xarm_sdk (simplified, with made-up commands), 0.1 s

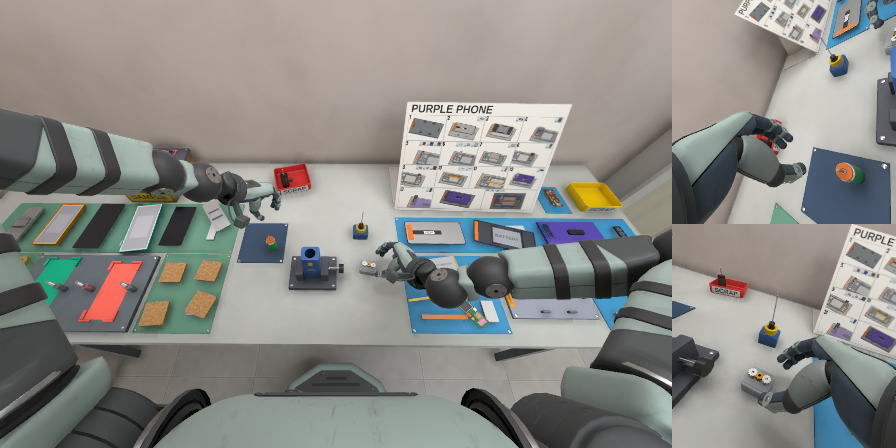R 406 -111 48, 11 55 -83, 98 -20 0, 46, tips 13 10 105, 20 69 106, 5 68 105, -8 34 55. L 511 168 124, 1 0 -100, -79 61 -1, 31, tips 13 -18 104, 20 -61 106, 5 -61 105, -8 -34 55. Base. Head 0 55. Camera 126 -1 621, 57 0 -82, 0 -100 0
right.set_servo_cartesian([406.1, -110.8, 48.1, 179.9, -33.9, 78.4])
right.set_gripper_position(485)
right.move_thumb(12.7, 10.0, 104.6)
right.move_index(19.6, 68.7, 105.6)
right.move_middle(5.1, 68.4, 105.1)
right.move_ring(-8.2, 33.8, 55.3)
left.set_servo_cartesian([511.0, 168.1, 123.5, -179.4, 0.2, -127.4])
left.set_gripper_position(326)
left.move_thumb(12.6, -17.6, 104.3)
left.move_index(19.7, -61.3, 105.7)
left.move_middle(5.4, -61.0, 104.8)
left.move_ring(-8.2, -34.0, 55.3)
base.move(0.0, 0.0, 0.0)
head.move(-0.1, 55.0)

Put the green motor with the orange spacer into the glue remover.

right.set_servo_cartesian([406.2, -110.7, 48.1, 179.9, -33.8, 78.4])
right.set_gripper_position(483)
right.move_thumb(12.9, 10.1, 103.8)
right.move_index(19.6, 68.6, 105.6)
right.move_middle(5.0, 68.6, 105.1)
right.move_ring(-8.2, 34.3, 55.9)
left.set_servo_cartesian([478.0, 170.0, 99.7, -179.8, -0.2, -132.9])
left.move_thumb(12.6, -16.8, 104.6)
left.move_index(19.7, -61.3, 105.8)
left.move_middle(5.5, -60.9, 105.0)
left.move_ring(-8.2, -33.2, 55.3)
head.move(0.0, 55.0)
